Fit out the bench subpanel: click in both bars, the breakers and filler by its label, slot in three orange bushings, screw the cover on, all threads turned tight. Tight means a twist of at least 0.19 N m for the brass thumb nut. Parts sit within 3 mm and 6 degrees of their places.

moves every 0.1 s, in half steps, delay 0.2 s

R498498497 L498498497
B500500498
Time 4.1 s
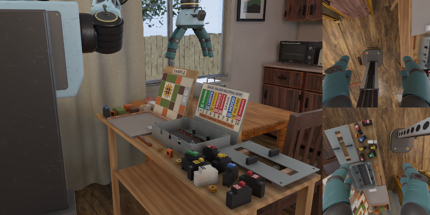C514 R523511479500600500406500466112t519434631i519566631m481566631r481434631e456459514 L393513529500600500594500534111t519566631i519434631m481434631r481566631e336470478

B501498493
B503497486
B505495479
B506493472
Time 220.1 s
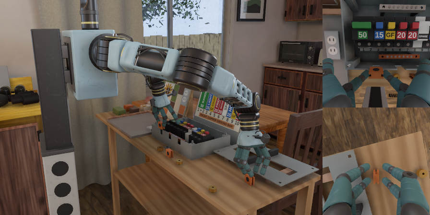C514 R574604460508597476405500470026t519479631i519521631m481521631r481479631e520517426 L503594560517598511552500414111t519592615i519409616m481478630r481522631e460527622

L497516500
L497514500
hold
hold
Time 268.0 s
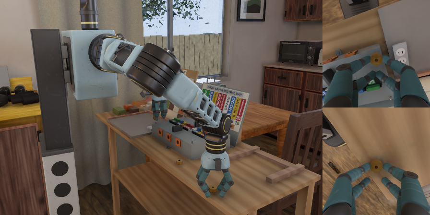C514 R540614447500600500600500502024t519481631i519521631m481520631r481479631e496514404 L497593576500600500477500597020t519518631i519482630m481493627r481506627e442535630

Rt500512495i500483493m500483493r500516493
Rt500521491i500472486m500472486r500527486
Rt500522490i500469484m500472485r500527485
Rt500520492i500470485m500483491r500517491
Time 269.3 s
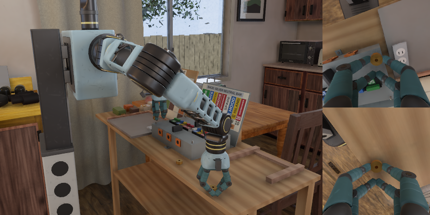C514 R540614447500600500600500502019t519483630i519518631m481505627r481493627e496514404 L497593576500600500477500597020t519518631i519482630m481493627r481506627e442535630

R530438589500478500500t500508498i500487496m500501500r500501500 Li501515494
R539434617500472500500t500507498i500488496r500499500e573500544 Li501515494
R544436633500468500500e589494562 Li501515494
R547438638500466500500 Li501514494m500501499r500499499
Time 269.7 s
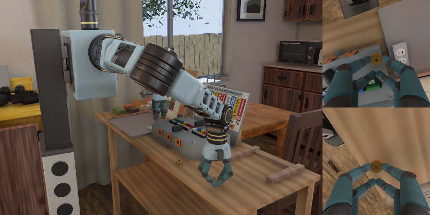C514 R543607454500600500600500508020t519483631i519519631m481506627r481492627e499514405 L497593576500600500477500597020t519519631i519482630m481493627r481506627e442535630

R547440641502464499500i500489496 Li501513495m500501500
R547442641502464499500
R545442642502464499500 Lt500491497i501513495
R545442642502466499500 Li501514495m500502499r500498499
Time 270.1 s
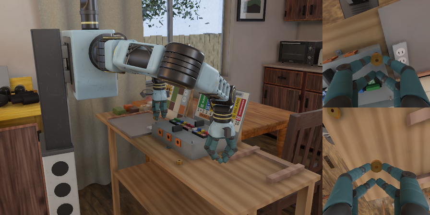C514 R551598476500600500597501526020t519483631i519519631m481507627r481491627e513513416 L497593576500600500477500597020t518519631i519483630m481493627r481507627e443535630

R546442644502466499500
R546440644502466499500
R546444644502466499500e550484632
R546456644502468499500e538488642
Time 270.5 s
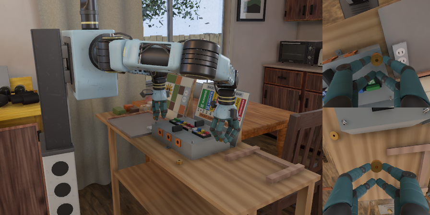C514 R559589498500600500590500544020t519483631i519519631m481507627r481491627e525511433 L497593576500600500477500597020t518519631i519483630m481493627r481507627e442535630

R544476641502470499500
R537518616
R527556586500488497500
R515570548
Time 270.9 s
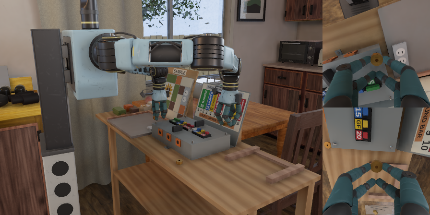C514 R568582524499600500579501561020t519483631i519519631m481507627r481491627e533510460 L497593577500600500477500597020t518519631i519483630m481493627r481507627e442535630

R506560523
R501536504
R499518498
hold
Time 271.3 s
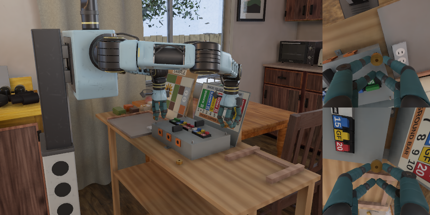C514 R570591533500600500577501564020t519483631i519519631m481507627r481491627e533515469 L497593577500600500477500597020t518519631i519483630m481493627r481507627e442535631

hold
hold
hold
hold
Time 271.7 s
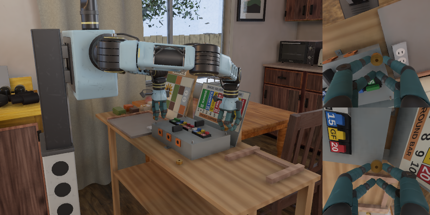C514 R571593533500600500577500564020t519483631i519519631m481507627r481491627e533516469 L497593577500600500477500597020t518519631i519483630m481493627r481507627e442535631

hold
R499498498
R499498496
L498498497
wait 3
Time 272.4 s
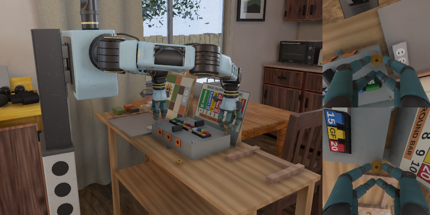C514 R571593532500600500577500564020t519483631i519519631m481507627r481491627e533516469 L497593577500600500477500597020t518519631i519483630m481493627r481507627e442536631

hold
R498502501500486500500 L496506501500486500500
R501508502500474500500 L494512502500472500500
R502512503500464500500 L493516505500462500500
R502512503500462500500 L493516505500460500500
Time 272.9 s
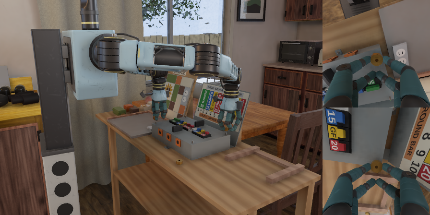C514 R571593532500600500575500566020t519483631i519519631m481507627r481491627e533516469 L496593576500600500473500596020t518519631i519483630m481493627r481507627e442536630

R502512503500470500500 L495514503500470500500
R500512500500486500500 L498512501500486500500
R496512498500508500500 L499510498500508500500
R494508495500530500500 L499508496500530500500
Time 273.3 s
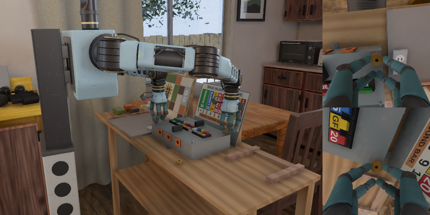C514 R572595533500600500561500579020t519483631i519519631m481507627r481491627e533517470 L496596577500600500455500589020t518519631i519483630m481493627r481507627e441537630

R491504494502550499500 L499506491500550500500
R490502493500560500500 L500502490500560500500
R491502494500548500500t500508497i500488496m500499500r500501500 L499502491500548500500t500490497i500515494m500503499r500497499
hold
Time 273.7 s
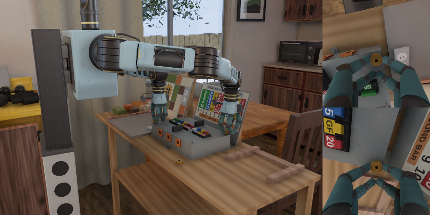C514 R571596533500600500573500568020t519483631i519519631m481507627r481491627e533518470 L496597576500600500470500596020t518519631i519482630m481493627r481507627e441538630

Ri500487496r500502500
Rm500498500
Rm500498499
hold
